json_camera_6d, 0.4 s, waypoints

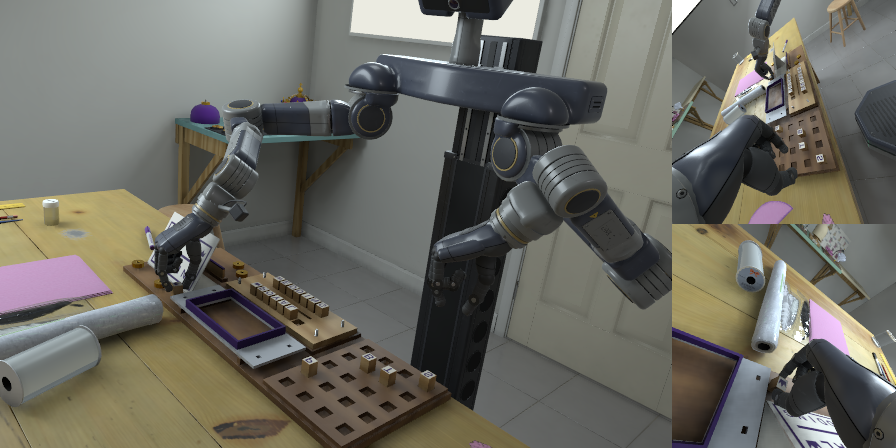R -308 116 1096, -11 94 31, -87 7 -49, 7, tips 15 31 124, 15 62 126, 7 43 74, -10 40 66, -22 39 59. L 170 112 815, -10 94 32, 86 25 -45, 13, tips 15 -27 124, 15 -67 126, 7 -44 74, -10 -40 66, -21 -39 59. Base. Camera 530, 10 -94 -32
{"right": {"position": [-0.308, 0.116, 1.096], "rotation": [0.486, 0.326, -0.811, -0.867, 0.065, -0.494], "gripper": 0.007, "thumb": [0.015, 0.031, 0.124], "index": [0.015, 0.062, 0.126], "middle": [0.007, 0.043, 0.074], "ring": [-0.010, 0.040, 0.066], "little": [-0.022, 0.039, 0.059]}, "left": {"position": [0.170, 0.112, 0.815], "rotation": [0.499, -0.227, 0.837, 0.860, 0.246, -0.446], "gripper": 0.013, "thumb": [0.015, -0.027, 0.124], "index": [0.015, -0.067, 0.126], "middle": [0.007, -0.044, 0.074], "ring": [-0.010, -0.040, 0.066], "little": [-0.021, -0.039, 0.059]}, "base": [0.000, 0.000, 0.000]}

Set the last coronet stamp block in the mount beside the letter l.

{"right": {"position": [-0.307, 0.109, 1.094], "rotation": [0.486, 0.326, -0.811, -0.867, 0.065, -0.493], "gripper": 0.000, "thumb": [0.016, 0.038, 0.122], "index": [0.016, 0.055, 0.123], "middle": [0.007, 0.043, 0.071], "ring": [-0.010, 0.040, 0.063], "little": [-0.021, 0.040, 0.056]}, "left": {"position": [0.170, 0.112, 0.815], "rotation": [0.499, -0.226, 0.837, 0.860, 0.246, -0.446], "gripper": 0.013, "thumb": [0.015, -0.027, 0.124], "index": [0.015, -0.066, 0.126], "middle": [0.007, -0.044, 0.074], "ring": [-0.010, -0.041, 0.065], "little": [-0.021, -0.039, 0.059]}, "base": [0.000, 0.000, 0.000]}
